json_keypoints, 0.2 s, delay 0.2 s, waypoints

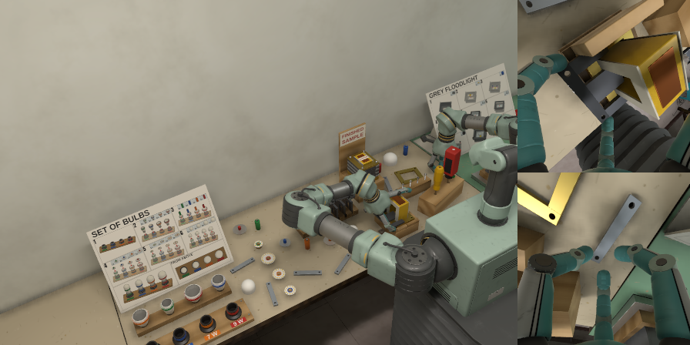R 574 -408 37, 0 0 -100, -17 -99 0, 30, tips 0 -23 147, 20 12 147, -20 11 147. L 451 -45 80, 1 -50 -87, 2 -87 50, 136, tips 0 112 126, 53 -24 147, -54 -24 147. Base. Camera -520 794 1344, 72 -28 -63, -44 -89 -12
{"right": {"points": [574.5, -408.4, 156.8, 578.4, -384.0, 36.7, 570.0, -432.9, 36.8], "thumb": [0.0, -23.0, 146.8], "index": [19.9, 11.5, 146.6], "middle": [-19.5, 11.1, 146.5]}, "left": {"points": [450.2, 14.8, 184.0, 452.7, -112.6, 118.9, 450.1, 22.7, 41.1], "thumb": [0.0, 111.7, 126.3], "index": [52.5, -23.5, 147.4], "middle": [-53.7, -23.9, 147.1]}, "base": [0.0, 0.0, 0.000]}

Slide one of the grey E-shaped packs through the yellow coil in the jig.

{"right": {"points": [574.4, -408.0, 157.3, 578.0, -383.4, 37.3, 570.1, -432.5, 37.3], "thumb": [0.0, -21.8, 146.0], "index": [20.5, 11.3, 145.4], "middle": [-19.1, 10.8, 145.8]}, "left": {"points": [449.8, 6.1, 184.9, 452.0, -115.0, 116.0, 450.0, 7.7, 45.6], "thumb": [0.0, 111.8, 126.2], "index": [31.9, -20.3, 146.7], "middle": [-33.0, -19.7, 147.2]}, "base": [0.0, 0.1, 0.000]}
